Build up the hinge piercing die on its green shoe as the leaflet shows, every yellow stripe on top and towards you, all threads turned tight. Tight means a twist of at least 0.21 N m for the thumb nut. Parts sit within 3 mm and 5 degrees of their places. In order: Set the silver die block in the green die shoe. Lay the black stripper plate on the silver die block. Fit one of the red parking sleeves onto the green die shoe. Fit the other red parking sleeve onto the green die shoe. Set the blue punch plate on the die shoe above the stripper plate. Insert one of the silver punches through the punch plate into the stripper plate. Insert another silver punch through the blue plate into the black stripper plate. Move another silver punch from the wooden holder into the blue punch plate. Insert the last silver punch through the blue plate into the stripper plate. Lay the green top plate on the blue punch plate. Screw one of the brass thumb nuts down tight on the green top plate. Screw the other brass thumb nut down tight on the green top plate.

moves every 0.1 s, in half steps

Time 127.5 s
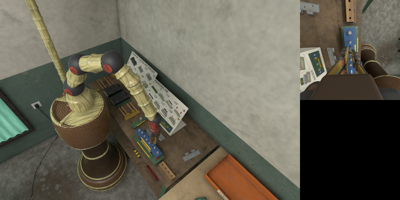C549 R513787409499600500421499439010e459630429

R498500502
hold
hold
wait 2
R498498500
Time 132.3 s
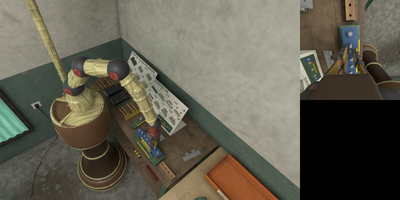C549 R514798408499600500421499438019e464638427

R476460557500468500540
R465472591500448500540
R457490615500432500540
R451504623500422500535
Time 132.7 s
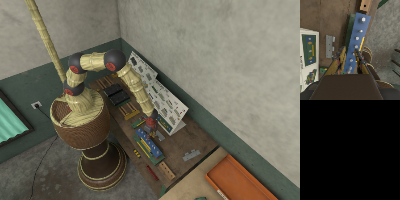C549 R508793424500600499445499416036e460631437

R453510619500416502500
R457512611500412502500
R457514607502412500500
R457514611502412500500
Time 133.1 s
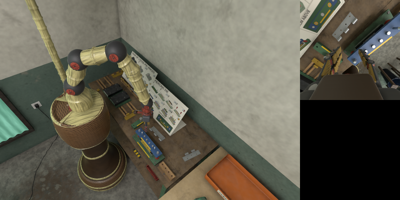C549 R500796447500600499501499400062e460629451

R455516617502414500500
R457520617502424500500
R459526607502436502500
R466536585502452502500
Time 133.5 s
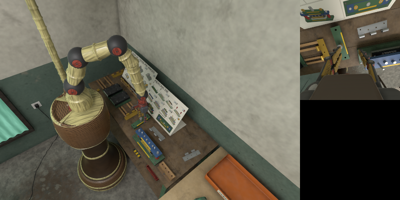C549 R492800470500600498552499415062e460631466

R476540561502464500500
R487536530504480500500
R492528510
R500516500502500500500
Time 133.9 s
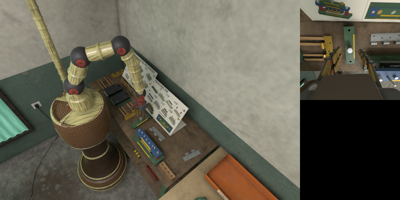C549 R489808478500600499566500425062e462637473

R498510498
hold
R498500500
hold
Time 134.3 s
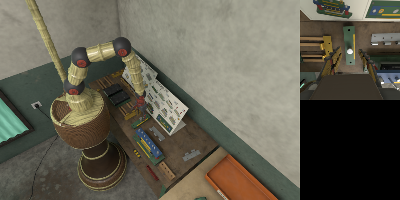C549 R489809478499600499566500425062e463638473

R498498498
hold
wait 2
R500498498
R500498496
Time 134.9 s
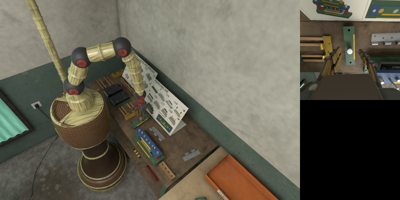C549 R489809478499600500566500425062e464638473

hold
hold
hold
R496508500
R496522500
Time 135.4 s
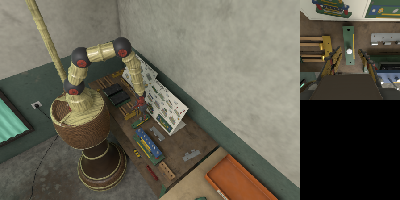C549 R489810478499600500566500424062e464639473

R494540502
R496550502
R496554500
R498550498502500498500
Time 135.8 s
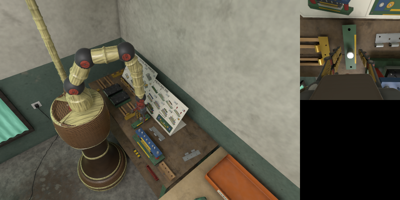C549 R488820478499600499566500425062e469648474

R498534498
R498520498
R500506500
hold
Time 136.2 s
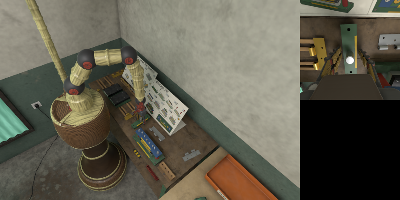C549 R489825478500600500566500424062e471653474

hold
R498498498500500500460
R498498498500500500460
R498498498500500500460
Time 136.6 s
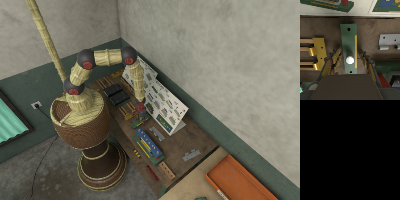C549 R488826478500600500566500425061e471653474

hold
R498496500500500500460
R498496500500500500460
R498496500500500500490
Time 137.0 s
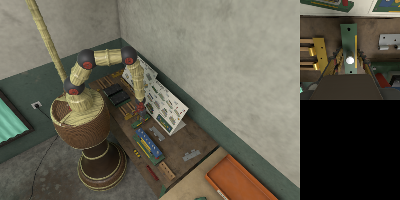C549 R488826478500600500566500425046e471653474

R498496500500500500490
R498496500500500500490
hold
hold
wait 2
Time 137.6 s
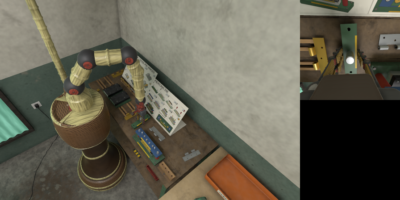C549 R488826478500600500566500425045e471653474

R498482500500502500500
R498464498500508500500
R502426494500522498500
R504392486500538498500
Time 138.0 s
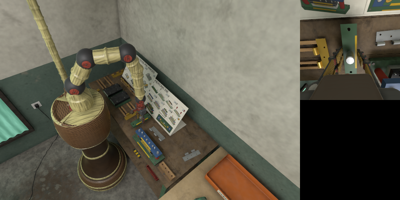C549 R488821477499600500561500420045e469648473

R509358466500556498500
R514356442500570500500
R526374419500580500500
R529406403500584502500
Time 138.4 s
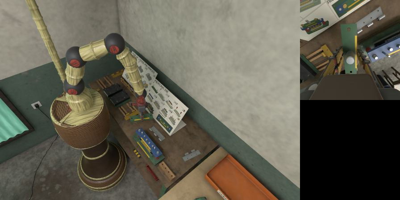C549 R491795465500600500512500401045e456628464

R535430393500586500500
R537444387500586498500
R537450379498586498500
R536450373498584500500
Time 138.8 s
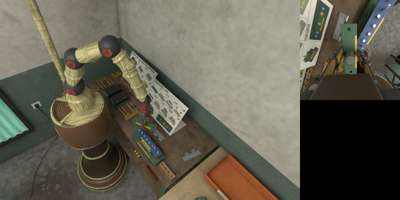C549 R498786442499600500454500411045e452622450

R534456375498574500500
R533466385498560498500
R525488407498544498500
R522502431498530498500
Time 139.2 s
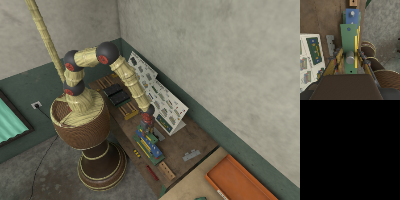C549 R503783423499600501425500433045e452623437

R513512464498516498500
R506510486498506498500
R500504498
R500496500
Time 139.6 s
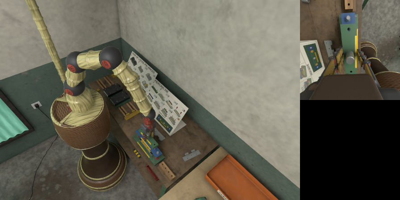C549 R505789418499600500421500439045e455627434

hold
hold
hold
R498488500
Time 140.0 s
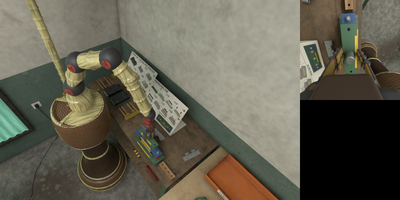C549 R505789418500600500421500439045e456627434

hold
hold
hold
R496484504
hold
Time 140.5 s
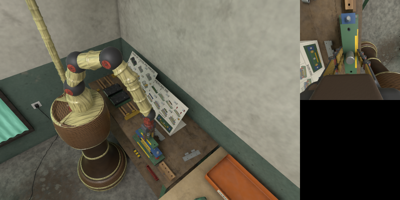C549 R505789418500600500421500439045e456627434

hold
hold
hold
R498488500
R498488500502500500500
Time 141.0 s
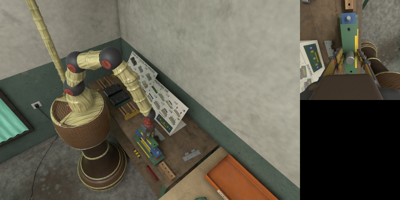C549 R505789418500600500421500439045e456627434

R500488500502500502500
R500488498502500502500
R500492498502500502500
R498494498
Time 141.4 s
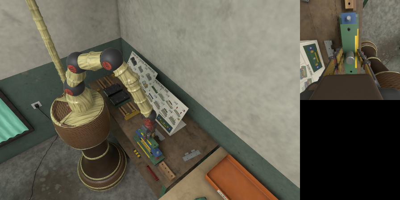C549 R505790418498600502421500439045e457628433

R498496500
R498496500
R496498502
R498498502
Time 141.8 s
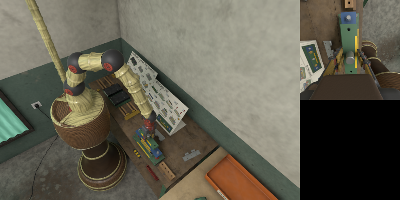C549 R505792418498600502421500439045e458630432

R498498502
R498498500
R496498500
R496498500
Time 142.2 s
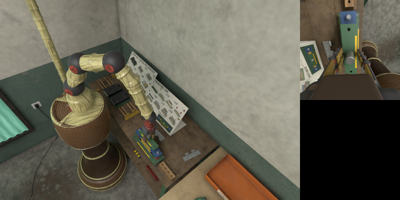C549 R505794418498600502421500439045e459632432

R496498502
R498498502
R498498502
R498498500
